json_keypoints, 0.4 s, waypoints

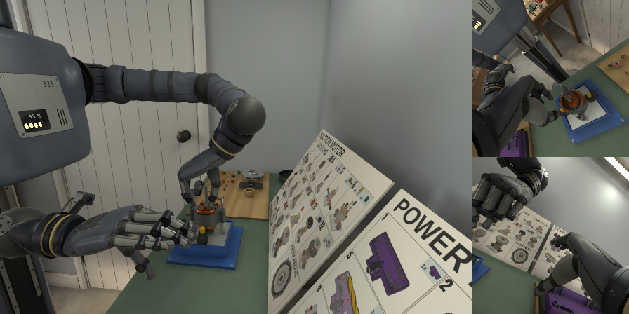R 414 -125 126, 76 11 -64, 65 -3 76, 96, tips 15 -12 123, 21 106 124, 4 106 125, -13 107 122, -28 104 102. L 424 39 130, 1 1 -100, 100 -1 1, 12, tips 15 -28 124, 16 -67 126, 6 -43 70, -10 -41 61, -22 -39 57. Base. Camera 561 -421 372, -12 95 -28, 99 12 -1
{"right": {"points": [322.8, -137.9, 202.7, 376.2, -122.8, 81.6, 451.4, -126.4, 169.8], "thumb": [15.0, -12.1, 123.1], "index": [21.1, 105.7, 124.2], "middle": [4.0, 106.4, 125.3], "ring": [-12.5, 106.7, 121.6], "little": [-28.2, 104.4, 102.2]}, "left": {"points": [422.8, 37.3, 249.7, 439.8, 38.7, 129.8, 407.3, 39.2, 129.6], "thumb": [15.3, -27.6, 124.4], "index": [15.5, -66.7, 125.7], "middle": [6.3, -43.5, 70.1], "ring": [-9.9, -40.8, 61.4], "little": [-21.5, -39.5, 57.0]}, "base": [0.0, 0.0, 0.000]}

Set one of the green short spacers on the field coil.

{"right": {"points": [322.6, -137.5, 203.0, 376.0, -122.5, 81.8, 451.2, -126.1, 170.1], "thumb": [14.9, -12.0, 123.1], "index": [21.1, 105.6, 124.3], "middle": [3.9, 106.3, 125.3], "ring": [-12.6, 106.7, 121.6], "little": [-28.2, 104.3, 102.2]}, "left": {"points": [411.3, 102.2, 302.7, 427.8, 103.9, 182.8, 395.5, 104.3, 182.7], "thumb": [15.5, -27.7, 124.5], "index": [15.5, -66.4, 125.5], "middle": [6.4, -44.1, 73.6], "ring": [-10.0, -40.0, 65.3], "little": [-21.5, -39.5, 59.0]}}
